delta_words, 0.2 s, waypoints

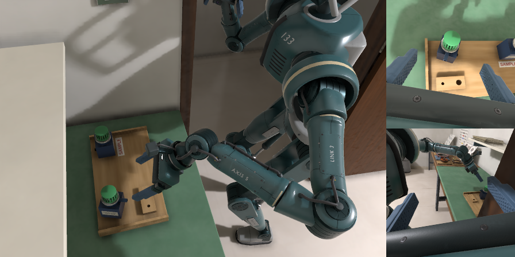R 123 536 970, -1 7 -100, -94 -35 -2, 110. L -102 726 447, -72 69 -2, -3 0 100, 100. Base. Camera 918, 4 76 65, 100 -5 0

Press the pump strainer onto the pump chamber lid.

done
